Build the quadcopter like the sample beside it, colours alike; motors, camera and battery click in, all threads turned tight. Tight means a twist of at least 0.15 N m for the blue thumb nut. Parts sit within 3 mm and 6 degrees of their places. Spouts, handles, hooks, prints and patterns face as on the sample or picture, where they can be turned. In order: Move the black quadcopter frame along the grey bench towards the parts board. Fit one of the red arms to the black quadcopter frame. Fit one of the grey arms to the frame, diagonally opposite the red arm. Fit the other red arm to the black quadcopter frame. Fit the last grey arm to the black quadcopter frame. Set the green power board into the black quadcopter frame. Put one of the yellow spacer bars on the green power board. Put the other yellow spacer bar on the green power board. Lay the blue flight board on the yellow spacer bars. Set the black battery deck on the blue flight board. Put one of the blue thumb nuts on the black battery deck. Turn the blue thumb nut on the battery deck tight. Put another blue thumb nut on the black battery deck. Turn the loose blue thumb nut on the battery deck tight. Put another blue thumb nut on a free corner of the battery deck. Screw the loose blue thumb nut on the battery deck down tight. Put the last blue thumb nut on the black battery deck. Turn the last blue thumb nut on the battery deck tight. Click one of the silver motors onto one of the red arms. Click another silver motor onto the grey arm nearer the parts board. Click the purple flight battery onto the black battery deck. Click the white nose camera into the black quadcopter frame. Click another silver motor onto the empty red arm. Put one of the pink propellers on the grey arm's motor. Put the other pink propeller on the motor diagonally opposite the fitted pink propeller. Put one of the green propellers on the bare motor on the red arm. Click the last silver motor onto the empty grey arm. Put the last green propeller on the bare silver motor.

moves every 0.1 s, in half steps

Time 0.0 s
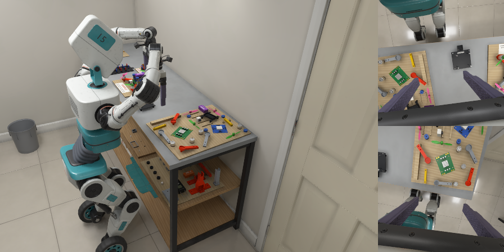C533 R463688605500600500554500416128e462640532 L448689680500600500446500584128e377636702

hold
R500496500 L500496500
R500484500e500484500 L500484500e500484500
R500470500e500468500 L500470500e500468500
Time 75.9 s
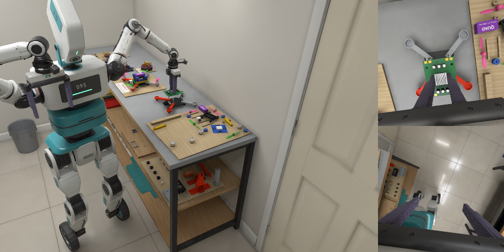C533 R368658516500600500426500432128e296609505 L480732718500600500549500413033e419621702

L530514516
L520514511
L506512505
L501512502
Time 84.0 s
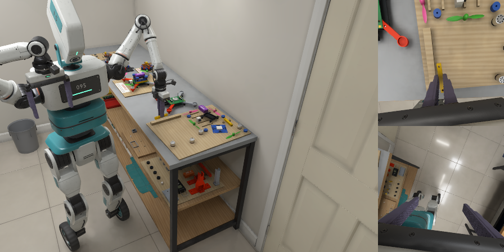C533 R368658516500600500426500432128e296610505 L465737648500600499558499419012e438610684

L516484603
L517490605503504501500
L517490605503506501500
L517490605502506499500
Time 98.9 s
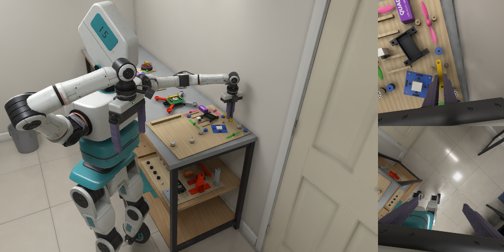C533 R453658469500600500454500411128e390610433 L570743656501600500590499544012e494680653

L436466542501532502500
L425480547498538501500
L423488543498540501500e437348539
L425490542498538501500e447364515
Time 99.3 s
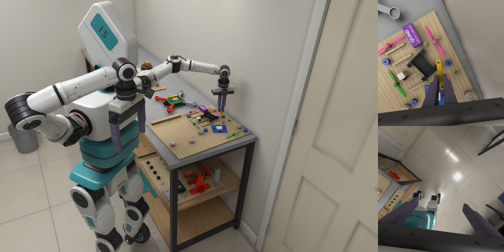C533 R453658469500600500454500411128e390610433 L557737664501600501598499521012e480656664

L421492547498536501500
L420494550498538501500
L420496550498538501500
L424494548498538501500
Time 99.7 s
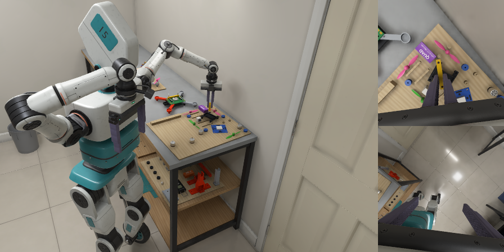C533 R453658469500600500454500411128e390610433 L538735676501600500599499489012e469638665

L424494548501538502500
L424494548501538502500
L424494548500538500500
L423494546500538500500
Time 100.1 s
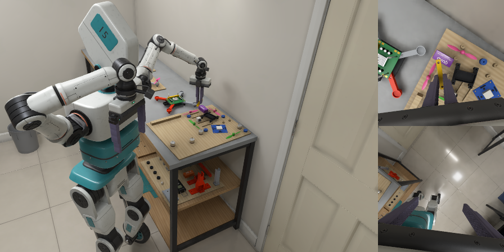C533 R453658469500600500454500411128e390610433 L523734685501600500594499465012e457632666

L424494548501540502500e440492505
L424492548501540502500
L424494548501538502500
L424494548501538502500
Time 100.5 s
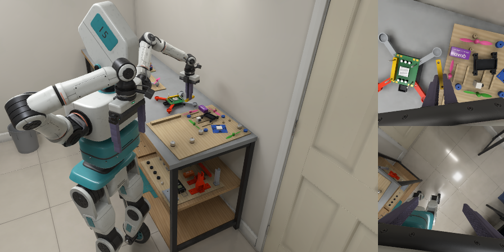C533 R453658469500600500454500411128e390610433 L506732695501600500580499439012e444630667

L425494547500538500500
L429494544500536500500
L434494541501532502500
L449496532501526502500
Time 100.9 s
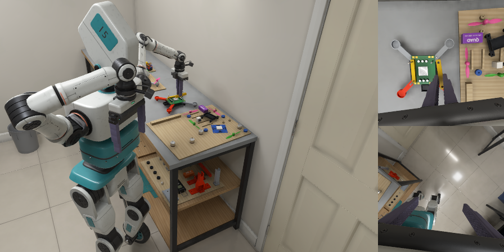C533 R453658469500600500454500411128e390610433 L489731706501600500558499418012e433631666

L466496521501518502500
L479498512501510502500e484510501
L488500508500506500500e489508502
Le498502501
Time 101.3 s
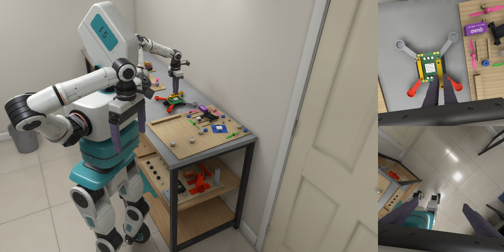C533 R453658469500600500454500411128e390610433 L483731709501600500550500413012e429633666

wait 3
L500498500
hold
L500498500
hold
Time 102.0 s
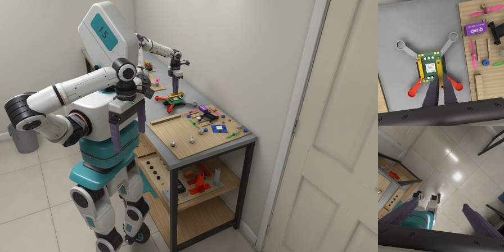C533 R453658469500600500454500411128e390610433 L483730710501600500549500413012e429633666

hold
L507502503
L512506506
L512512506
L508516504
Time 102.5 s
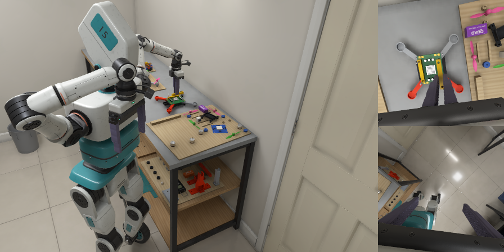C533 R453658469500600500454500411128e390610433 L485732710501600500550500413012e431634667

L504514502
L500514500
L500514500
L502512499
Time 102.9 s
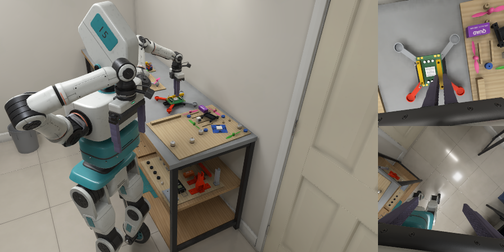C533 R453658469500600500454500411128e390610433 L485735711501600500550500413012e432635668

L500510500
L500508500
hold
hold
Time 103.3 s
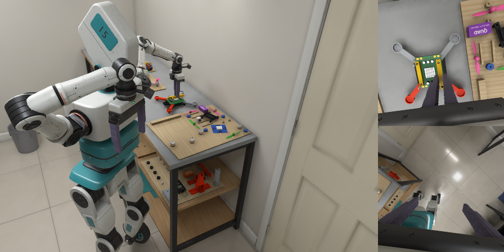C533 R453658469500600500454500411128e390610433 L486737711501600500550500413012e433636668

hold
L500508500
L500516500
L500526500
L500534500
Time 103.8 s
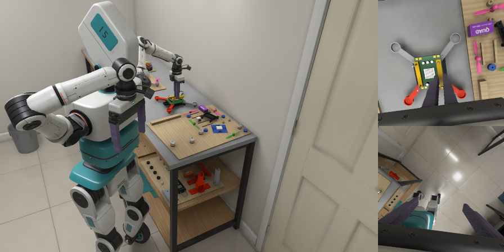C533 R453658469500600500454500411128e390610433 L485739711501600500550500413012e433637669

L500532500
L500522500
L500514500
L500508500
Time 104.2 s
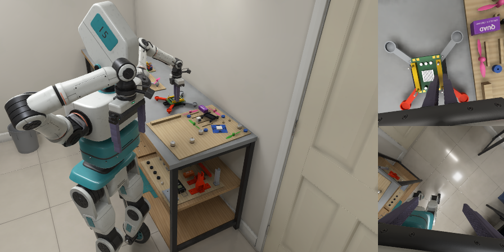C533 R453658469500600500454500411128e390610433 L485745711501600500550500413012e435639670

hold
hold
hold
L500500500498500501510
L500500500498500501509
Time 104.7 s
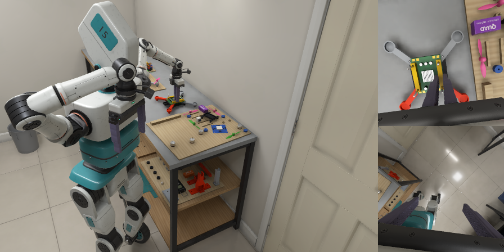C533 R453658469500600500454500411128e390610433 L485746711500600500550500413012e435640670

hold
hold
hold
hold
hold
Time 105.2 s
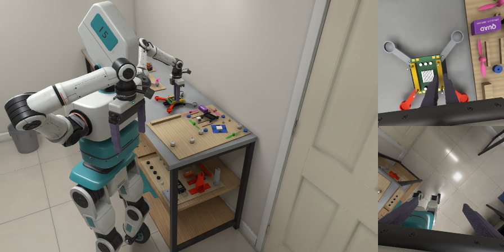C533 R453658469500600500454500411128e390610433 L486746711500600499550499413021e435640670

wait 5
L500502500
hold
hold
hold
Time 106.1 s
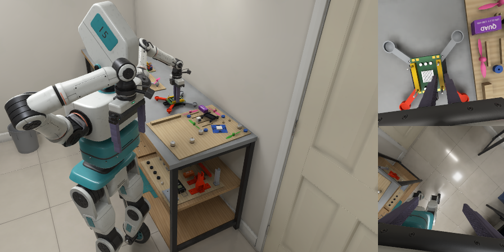C533 R453658469500600500454500411128e390610433 L485746711500600499550499413021e435640670

L499490498
L504480495
L518474480501504502500e497488495
L539474461500508500500
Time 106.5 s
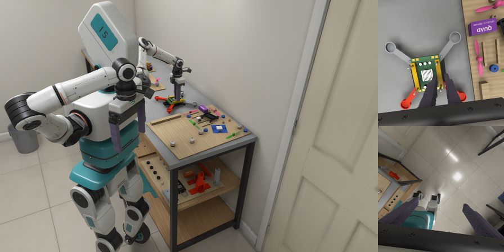C533 R453658469500600500454500411128e390610433 L487742709500600500549500413021e435638669

L555488443500510500500
L566502430500512500500
L574508424500512500500
L574508424500512500500
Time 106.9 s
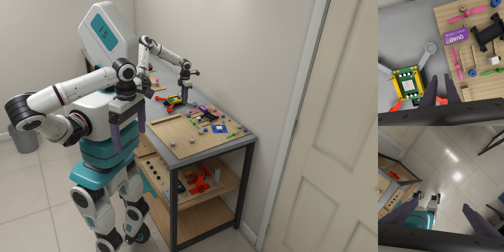C533 R453658469500600500454500411128e390610433 L499741697500600500542500409021e442636669

L571508424500514500500e544510504
L573506426499514498500
L574506424499512498500
L573508423500512500500
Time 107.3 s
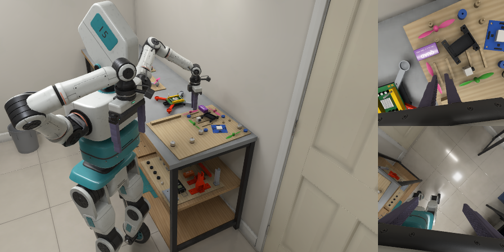C533 R453658469500600500454500411128e390609433 L517743678500600500532500405021e452638669

L571508424500512500500
L573508426499512498500
L573508426499514498500
L573508426499514498500e555554496
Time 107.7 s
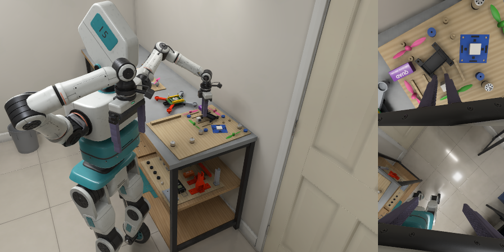C533 R453658469500600500454500411128e390610433 L531744664500600500524500403021e465645669

L573508426500512500500
L570506429500512500500
L562506438500510500500
L551504448499508498500
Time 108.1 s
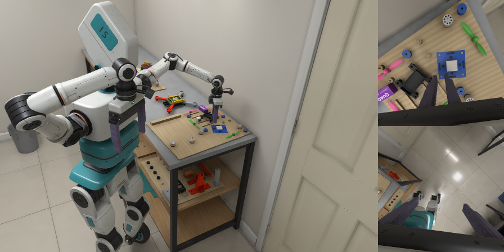C533 R453658469500600500454500411128e390610433 L548746646499600500514500401021e478659666

L537502462501506497500
L525502473501506497500
L516502484
L509502492500502500500
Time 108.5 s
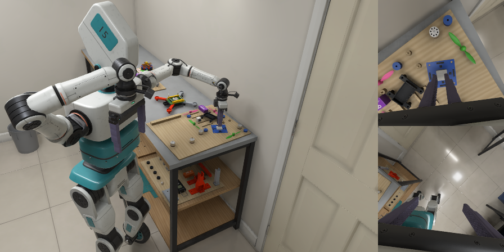C533 R453658469500600500454500411128e390610433 L554746640500600500510500400021e483665663

hold
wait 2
L500500500500500500527
hold
hold
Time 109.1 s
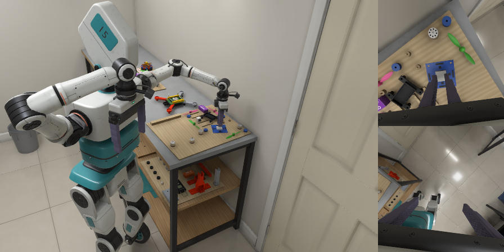C533 R453658469500600500454500411128e390610433 L554747640500600500509500400021e484666663

hold
hold
hold
L500504500
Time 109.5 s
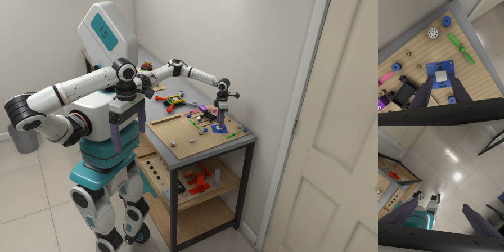C533 R453658469500600500454500411128e390610433 L554747640500600500509500400048e484666663

L500512500
L500522500
L500526500
L500522500
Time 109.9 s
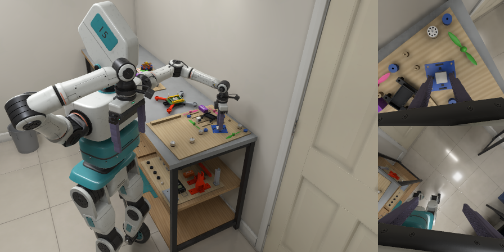C533 R453658469500600500454500411128e390610433 L554751640500600500509500400048e484667662

L500514500
L500506500
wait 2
L500500500500500500460
L500500500500500500460
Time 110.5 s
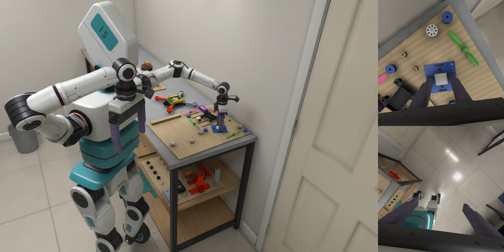C533 R453658469500600500454500411128e390610433 L554752639500600500509500400048e485667662

L500500500500500500460
hold
L500500500500500500467
hold
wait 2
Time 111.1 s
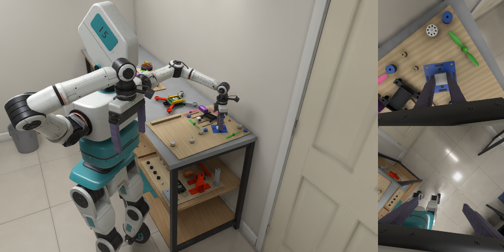C533 R453658469500600500454500411128e390610433 L554752639500600500509500400033e485667662

L500488500
L500474500
L497452502
L488436511500498500500
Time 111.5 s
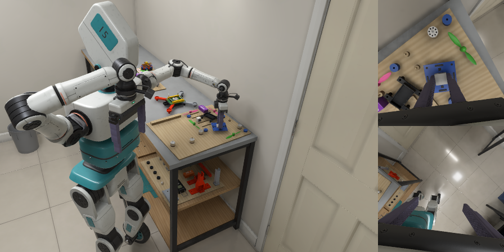C533 R453658469500600500454500411128e390610433 L554747640500600500509500400033e484665663

L465442537500494500500
L442460560498490501500
L429478573498488501500e428432526
L424488577498488501500
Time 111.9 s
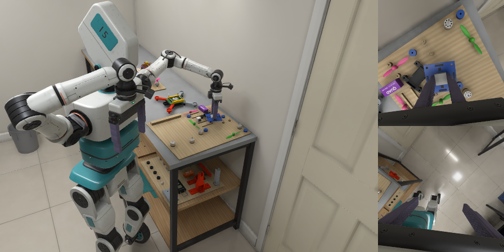C533 R453658469500600500454500411128e390610433 L543738651501600500516500401033e472653668

L423492578500488500500
L423492578501488502500
L424490577501488502500
L424490577500488500500
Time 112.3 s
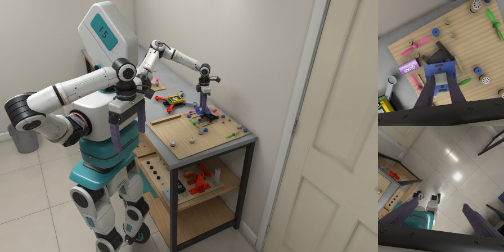C533 R453658469500600500454500411128e390610433 L526736668500600500525500403033e456640669

L423492578500488500500e437476500
L424492579501488502500e438484499
L425490578501488502500
L424490577499488503500
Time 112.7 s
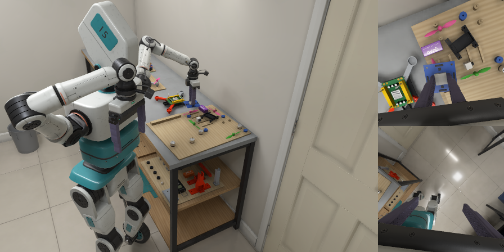C533 R453658469500600500454500411128e390610433 L509734685501600500534500406033e442636669

L424490579500488500500
L425492578500488500500
L424492577501488502500e459506497
L426492576501488502500
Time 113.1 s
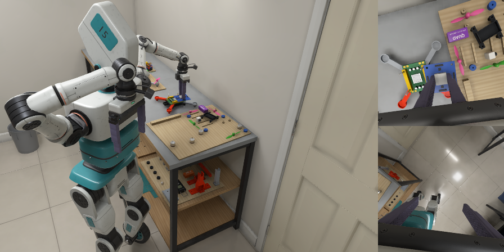C533 R453658469500600500454500411128e390610433 L493732702500600500542499409033e432635668

L435492567501490502500
L445492555501492502500
L458494541501494502500
L472496529500496500500
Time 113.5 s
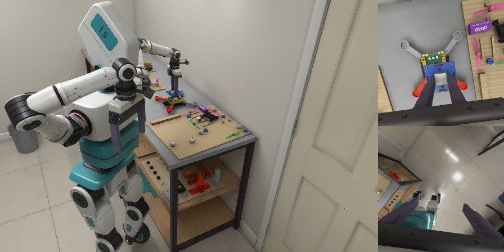C533 R453658469500600500454500411128e390610433 L481731714500600500548500412033e428637668

L484498519500496500500
L492500510
L498500504
hold
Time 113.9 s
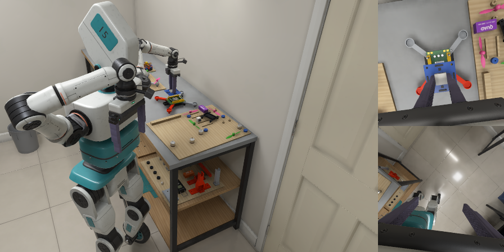C533 R453658469500600500454500411128e390610433 L478730717500600500549500413033e427638668

hold
L509504503
L518510509
L525514515502500499500
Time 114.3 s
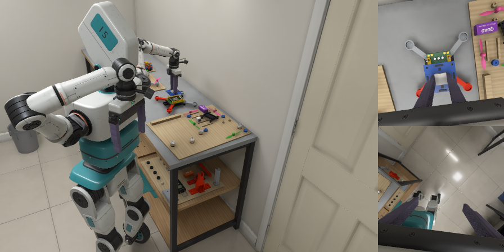C533 R453658469500600500454500411128e390610433 L480731718500600499549500413033e429639669

L525516515
L516516509
L506516501
L500516500
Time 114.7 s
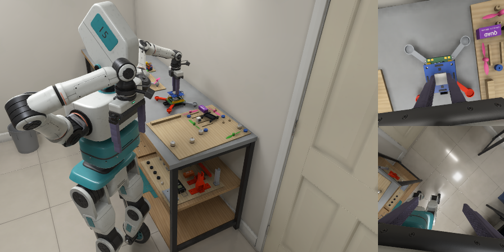C533 R453658469500600500454500411128e390610433 L483735720500600500549500413033e433641670

L500514500
L500512500
L500510500
hold
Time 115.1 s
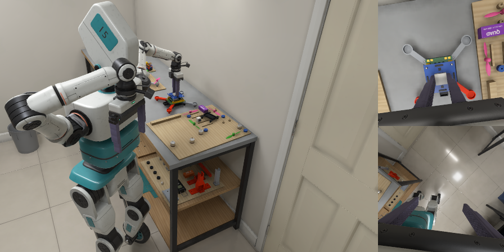C533 R453658469500600500454500411128e390610433 L483738720501600500549500413033e433643671

hold
hold
L500508500
L500518500
L500524500
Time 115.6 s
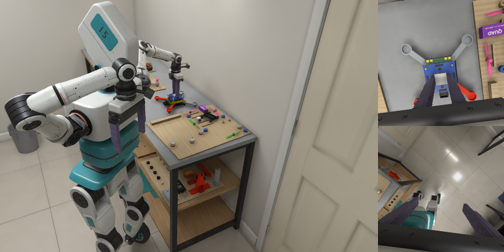C533 R453658469500600500454500411128e390610433 L484740720501600500549500413033e434643671

L498524501e501516504
L500518500
L500510500
hold
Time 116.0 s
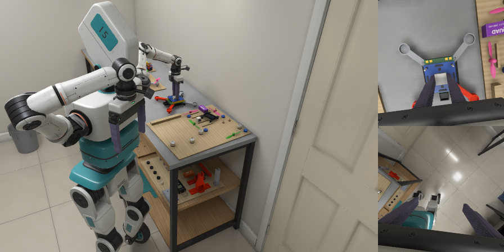C533 R453658469500600500454500411128e390610433 L483744720500600500549500413033e434646671

hold
hold
L500502500500500500523
hold
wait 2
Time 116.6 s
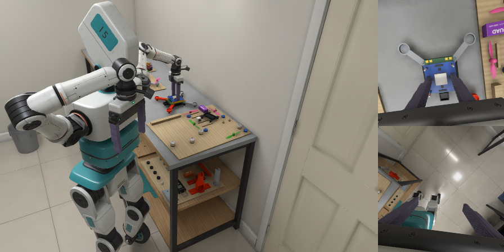C533 R453658469500600500454500411128e390610433 L483744720500600500549500413056e434646672

hold
hold
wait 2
L502490499
L505476497500502500500
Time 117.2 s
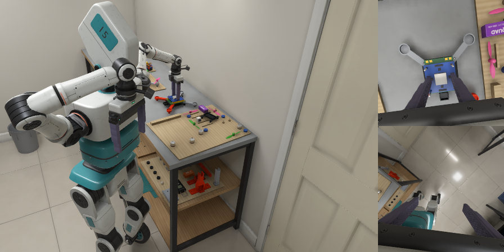C533 R453658469500600500454500411128e390610433 L484743720500600500549500413056e434645671

L514464485500510500500
L530458472500520500500
L544466462500528500500
L555482452498534501500
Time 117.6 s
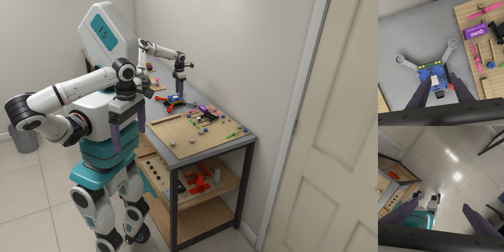C533 R453658469500600500454500411128e390610433 L491735713501600500534500406056e434641670

L560494449498536501500
L560498449500536500500e519506504
L558502447500536500500
L557508449499536498500
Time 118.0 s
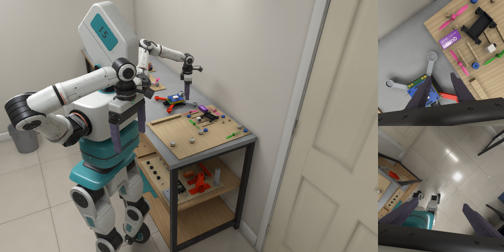C533 R453658469500600500454500411128e390610433 L504735702500600500507500400056e440641671

L560512449499538498500
L560514449500536500500
L557514449500536500500
L558514450500536500500
